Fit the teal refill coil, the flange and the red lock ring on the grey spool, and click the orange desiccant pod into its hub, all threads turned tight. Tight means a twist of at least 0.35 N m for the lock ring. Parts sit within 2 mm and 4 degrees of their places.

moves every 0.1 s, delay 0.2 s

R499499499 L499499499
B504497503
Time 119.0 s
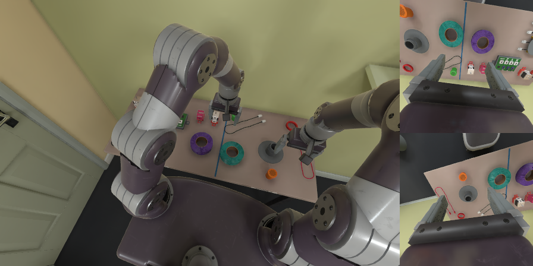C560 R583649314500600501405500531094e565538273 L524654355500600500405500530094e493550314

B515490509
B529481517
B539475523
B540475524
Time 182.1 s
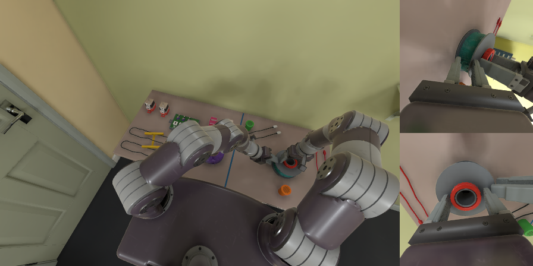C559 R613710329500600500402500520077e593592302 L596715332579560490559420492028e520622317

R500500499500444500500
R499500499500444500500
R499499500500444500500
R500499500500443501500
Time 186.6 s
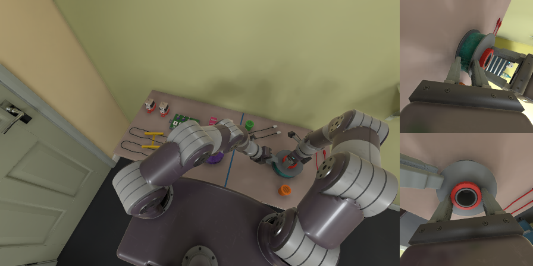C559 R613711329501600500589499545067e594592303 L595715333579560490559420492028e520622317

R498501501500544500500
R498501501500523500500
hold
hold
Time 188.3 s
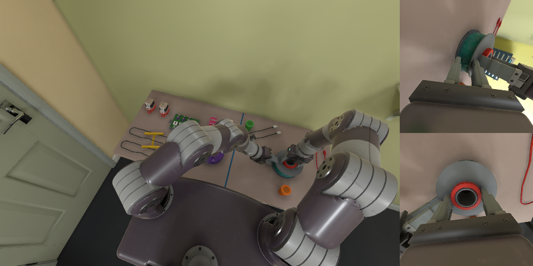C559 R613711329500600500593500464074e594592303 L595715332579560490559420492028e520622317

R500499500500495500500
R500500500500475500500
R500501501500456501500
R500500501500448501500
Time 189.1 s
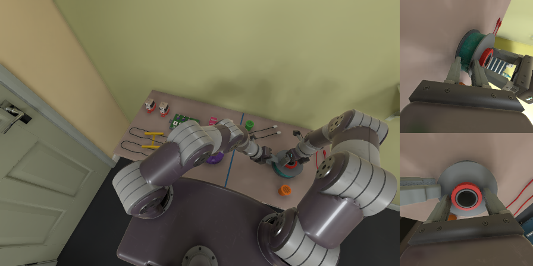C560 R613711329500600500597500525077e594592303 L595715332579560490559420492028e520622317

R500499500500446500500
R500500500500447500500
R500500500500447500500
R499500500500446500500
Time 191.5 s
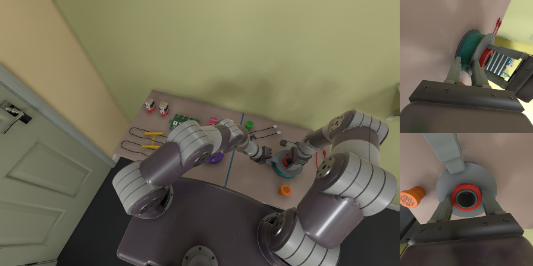C560 R613711329500600501534499594067e594592303 L595714332579560490559420492028e520622316

R499499499499545500500
R499499498499537500500
R499498498499532500500
R499498498499528500500
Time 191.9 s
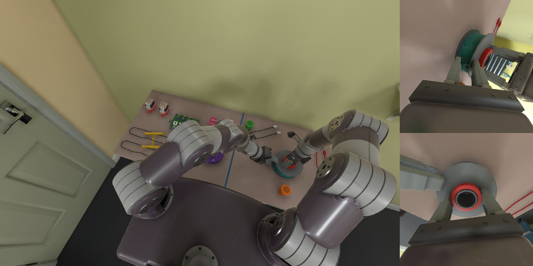C560 R613711330500600501584500554067e594592303 L595714332579560490559420492028e520622316

R498498499499525500500
R499498502500518500500
R500498503501509500500
hold
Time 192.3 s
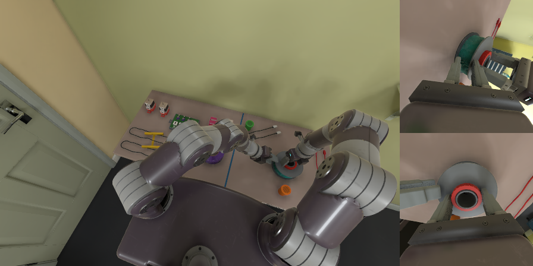C559 R612711329500600499599500513067e594592303 L596714333580560490559420492028e520622317

hold
R499499500500500500500
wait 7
R499499500500500500510
hold
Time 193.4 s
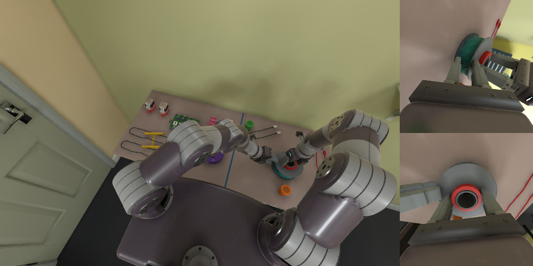C560 R613711328500600499600500509067e594592303 L596714333580560490559420492028e520622316

hold
hold
hold
Le503501501
Le509498505
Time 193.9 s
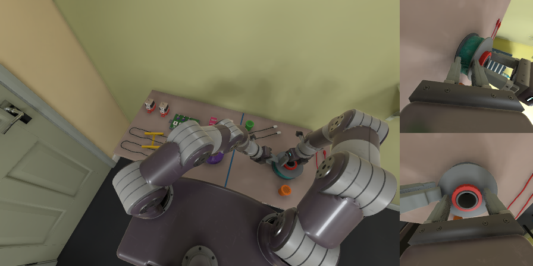C560 R612711328500600499600500509077e594592303 L596714332580560490559420492028e520622316

Re500501501 Le512496507
hold
hold
hold
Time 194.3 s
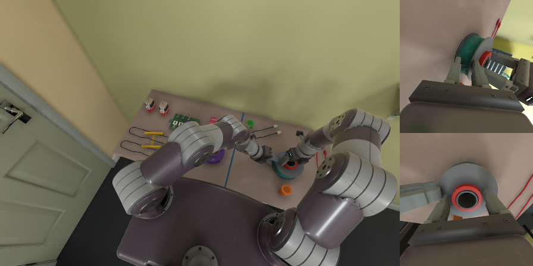C560 R612710328500600499600500509077e594591303 L596713332580560490559420492028e522619318

hold
R500499499 L497506496
R500492501501501500500 L494501497
R500483501 L489493498500499503500e510480509
R497471495e499490497 L483482501500495504500e516462513
R493463485 L479473504501490506500
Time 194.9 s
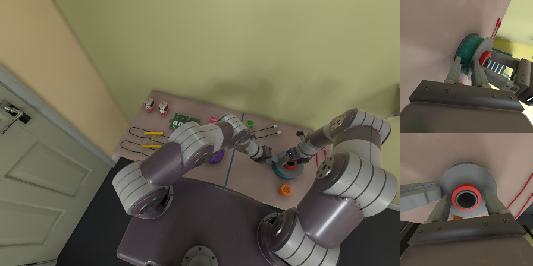C560 R612709328500600500600500509077e593590302 L595713332579560490560420492027e522618318

R488470469 L477477506501484510500
R484484456 L478483506500478514500
R482495450 L478488507498476516500
R482501450 L478489507497476517500
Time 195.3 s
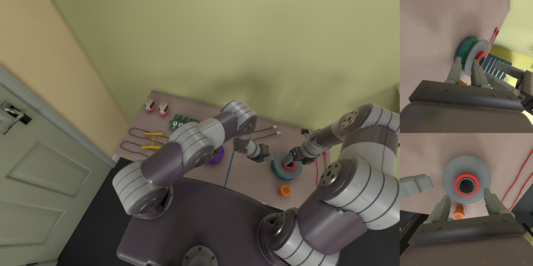C560 R610699322500600500600500509077e591579296 L587707333574567501567426501026e526603320

R483509454 L476489507495478518500
R485515459 L473488505493480520500
R490516473 L474489503491485520500
R494515487e503514497 L475490503491489520500
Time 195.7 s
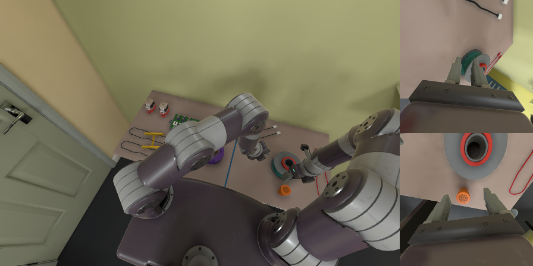C559 R604698305500600501600500509077e591574289 L579703337556581518577441524026e528589314

R497512496e500513498 L474490504491492520500e499493500
R499506499 L473490502488495521500
R499501499 L475489500486497520500
L481491500489498516500
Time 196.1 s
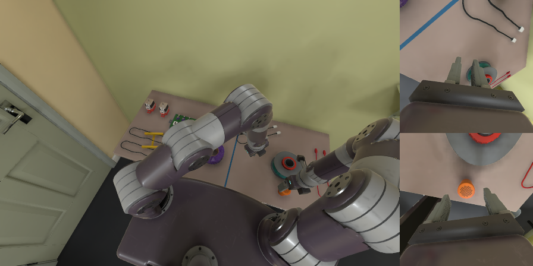C560 R601705296500600500600500509077e592579287 L567698338524596515583471547026e526581313

L487494500493499511500
L493497499
hold
hold
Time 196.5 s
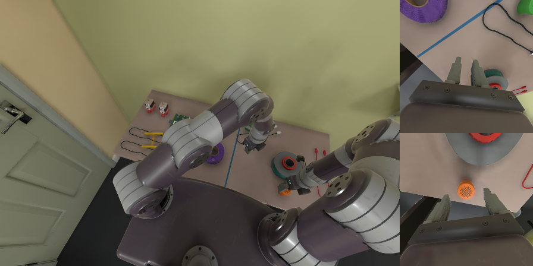C560 R601705295500600500600500509077e592579287 L560695338501600501585499552026e525581315

L499499500
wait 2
R498504500 L499499500500500500540
R498510500 L499499499500500500540
R499514500 L499499499500500500535
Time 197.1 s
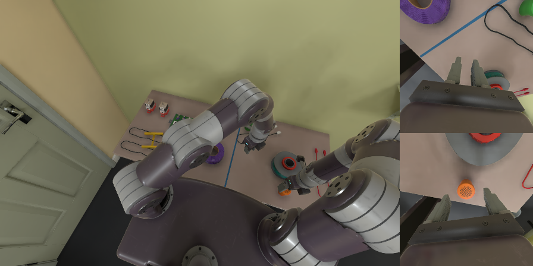C560 R601705295500600500600500509077e592579287 L559694339500600500585500552026e525581316

R499515500
R498512500
R498507499
R499502499
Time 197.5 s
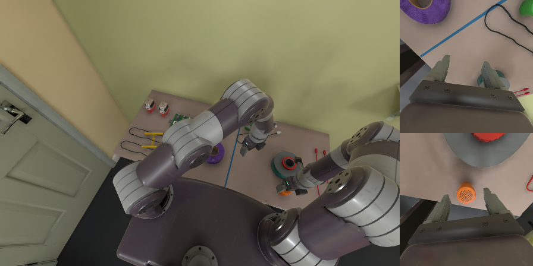C560 R601711296500600500600500509077e594585288 L559694339500600500585500552075e525581316

hold
hold
R499499500500500500460
R499499500500500500460
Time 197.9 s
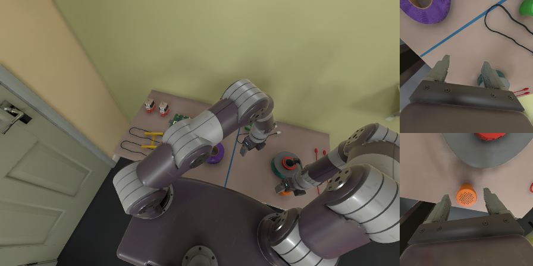C560 R601713296500600500600500509077e594587289 L559694338500600500585500552075e525581316

R499499500500500500467
hold
R499494499
R499486499
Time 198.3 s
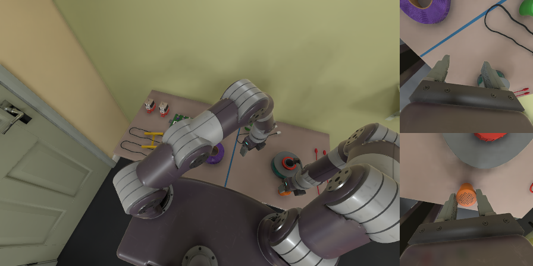C560 R601713296500600500600500509045e594587289 L559694339500600500585500552075e525581316

R499474500e490478489
R499462501e483468483
R502457508e484465488 Le500500500
R507459521500501500500e490470499 Le500500499
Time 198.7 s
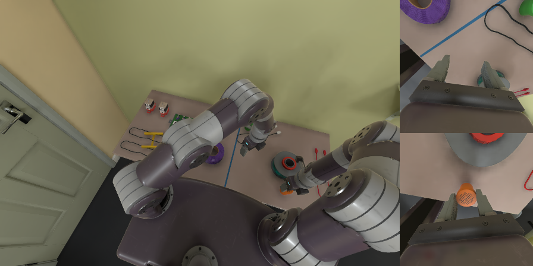C560 R601705296500600500600500509045e592581287 L559694338500600500585500552075e525581315

R511472535
R515486546500501500500
R516496551500501500500
R516500550
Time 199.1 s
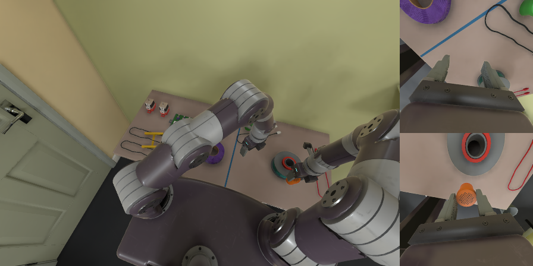C559 R604692304500600500600500508045e587570286 L559694339500600500585500552075e525581316

R513502541501501499500 L498499499
R508506527501501499500
R504507514
hold
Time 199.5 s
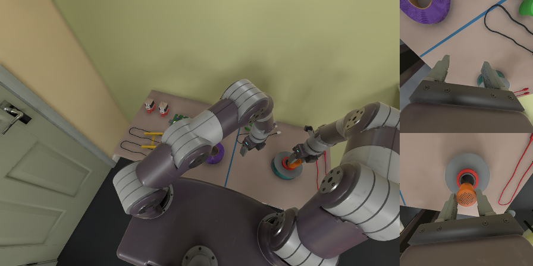C560 R610692323500600499600500506045e588575294 L559694338500600500585500552075e524581315

hold
hold
hold
hold
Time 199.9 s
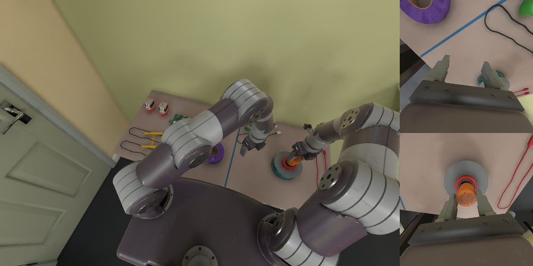C560 R611694327500600500600500506045e589578296 L559694338500600500585500552075e525581315

R498503500
R498507500
R498509500
R498510499
R498514499
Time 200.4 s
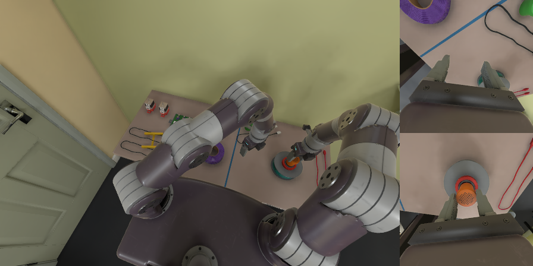C560 R611696328500600500600500506045e589580297 L559694338500600500585500552075e525581315

R499517499
R499517500
R499515499
R499510499
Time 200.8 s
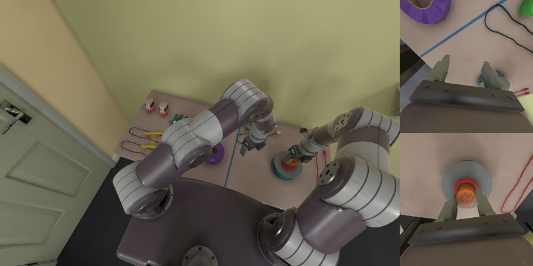C560 R611703328500600500600500506045e590585299 L559694338500600500585500552075e525581315

R499508499
R499508499
R499510499
R499511499
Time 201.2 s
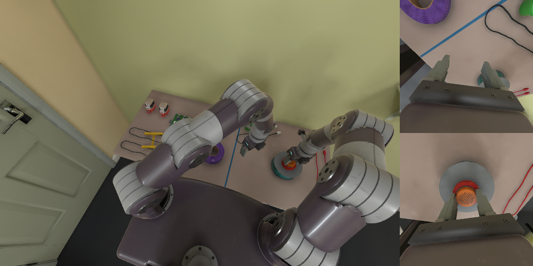C559 R612707328500600500600500506045e592589300 L559694339500600500585500552075e525581316

hold
hold
R499507499
R499504499
R499501499
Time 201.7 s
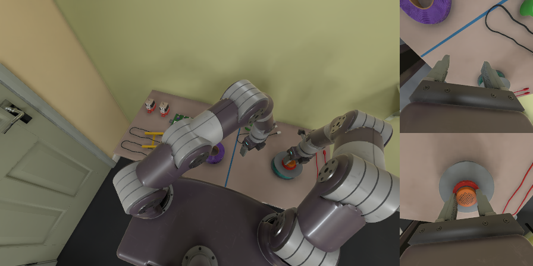C559 R612707329500600500600500506045e592589301 L560694339500600500585500552075e526582317

R499498499
R499497499
hold
hold
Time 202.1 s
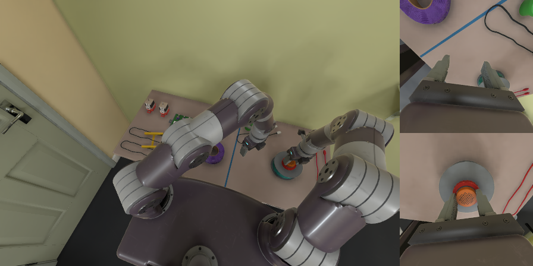C560 R611706328500600500600500506045e591588300 L559694339500600500585500552075e525581316

R498497500500500500530
hold
hold
hold
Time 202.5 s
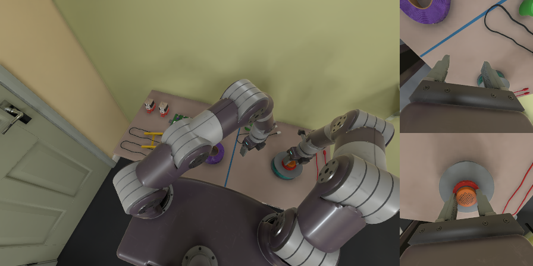C560 R611706327500600500600500506045e591588299 L559694338500600500585500552075e524581315

R499498499
R499491499
R499483499
R498471497
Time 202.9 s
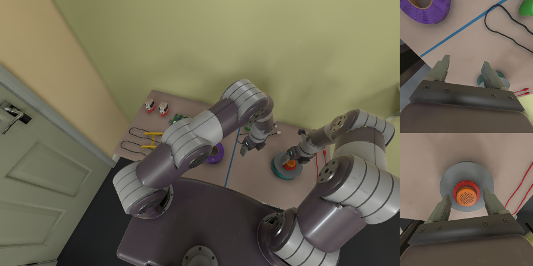C560 R611705328500600500600500506075e591588299 L559694338500600500585500552075e525581315

R496462495
R491461488
R486465482
R486474481
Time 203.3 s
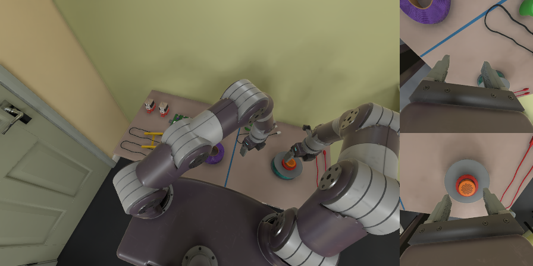C560 R610693326501600501600499506075e589578296 L559694338500600500585500552075e525581315

R488484485
R493492491
hold
hold
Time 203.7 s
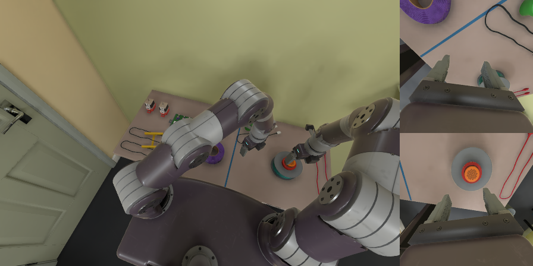C560 R606684320501600501600499506075e584567290 L559694339500600500585500552075e525581316

hold
hold
hold
hold
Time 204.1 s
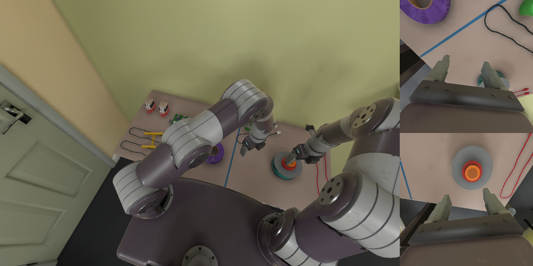C560 R605684319500600500600500506075e584567289 L559694338500600500585500552075e525581315

hold
hold
hold
hold
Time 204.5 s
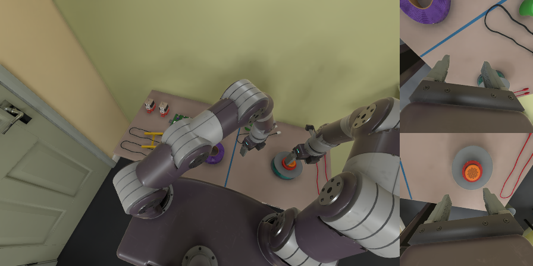C560 R605684319500600500600500506075e584567289 L559694338500600500585500552075e525581316

hold
hold
hold
hold
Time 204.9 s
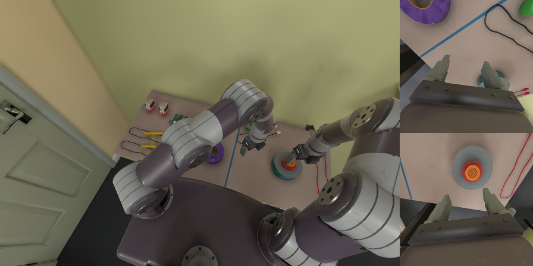C560 R605684319500600500600500506075e584567289 L559694338500600500585500552075e525581315

done
